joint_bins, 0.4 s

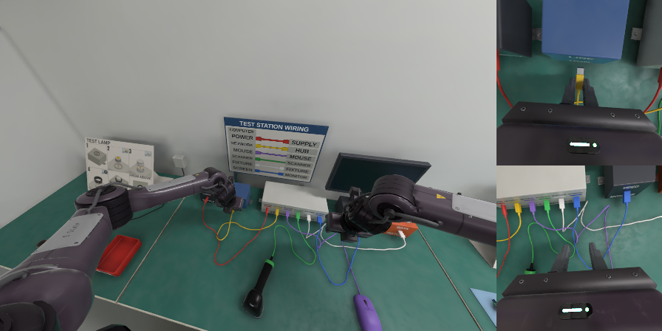R joints 103 52 -114 117 -65 -17 152, 494 -206 180, 35 0 -94, 0 -100 0, 36. L joints 65 39 -84 80 -58 -29 121, 594 194 49, 35 0 -94, 1 -100 0, 13. Torso joints 787. Base. Camera 140 18 709, 76 17 -63, 22 -98 0

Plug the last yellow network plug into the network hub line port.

128 128 128 128 128 128 128 83 130 121 129 112 127 134 121 0 128 128 128 128
